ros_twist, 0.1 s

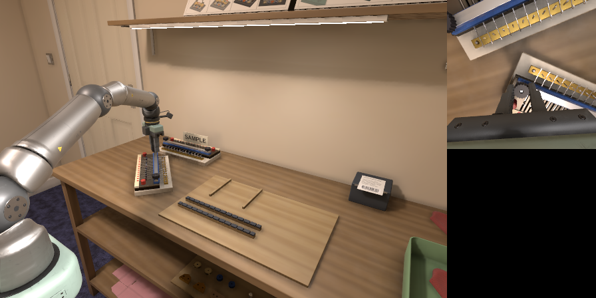R 698 276 873, 0 0 -100, -24 -97 0, 26. Base. Camera -74 -625 1343, 77 52 -38, 56 -83 0

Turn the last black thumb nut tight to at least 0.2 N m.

twist: {linear: {x: 0.000, y: 0.000, z: 0.000}, angular: {x: -0.01, y: 0.00, z: -2.07}}
gripper: {position: 0.000}
cmd_vel: {linear: {x: 0.000, y: 0.000}, angular: {z: 0.00}}
